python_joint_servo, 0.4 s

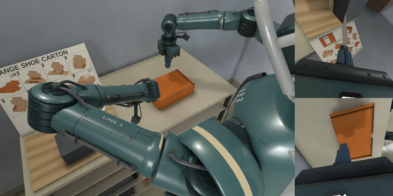R joints 98 12 -104 61 103 -83 -45, 570 -68 153, -1 0 -100, -100 -3 1, 0. L joints 110 41 -128 126 42 -105 77, 471 299 187, 60 66 -46, -13 65 75, 0. Torso joints 361. Base. Camera -15 362 696, 60 -31 -73, -50 -86 -4
right.servo_j([1.703, 0.208, -1.809, 1.061, 1.798, -1.456, -0.778])
right.gripper.move(0.000)
left.servo_j([1.920, 0.709, -2.241, 2.200, 0.734, -1.833, 1.341])
left.gripper.move(0.000)
torso.move(0.361)
base.move(0.000, 0.000, 0.000)

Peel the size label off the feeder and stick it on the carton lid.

right.servo_j([1.703, 0.209, -1.809, 1.062, 1.798, -1.456, -0.778])
left.servo_j([1.890, 0.542, -2.364, 2.328, 0.472, -1.883, 1.268])
